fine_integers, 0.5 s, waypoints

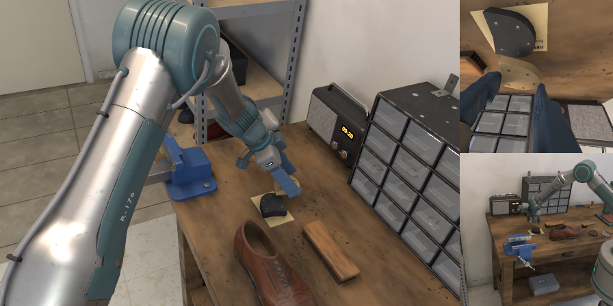R 721 -136 78, 35 -51 -78, 89 44 11, 61. Camera -23 -228 731, 73 26 -63, 36 -93 4
72076,-13633,7825,13573,21023,-3332,6124

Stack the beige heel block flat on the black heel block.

68385,-10991,6888,12214,21908,-2901,5161
